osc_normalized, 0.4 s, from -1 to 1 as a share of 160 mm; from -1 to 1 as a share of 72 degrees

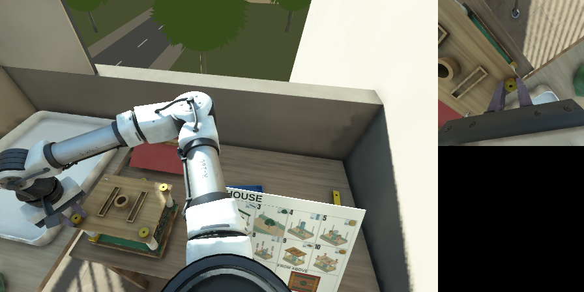R 453 423 174, 0 0 -100, -85 53 0, 23. Base. Camera 250 7 718, 68 6 -73, 9 -100 0

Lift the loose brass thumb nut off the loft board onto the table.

[-0.001, 0.001, 0.001, 0.002, 0.000, 0.262, 0.68, 0.000, 0.000, 0.000]
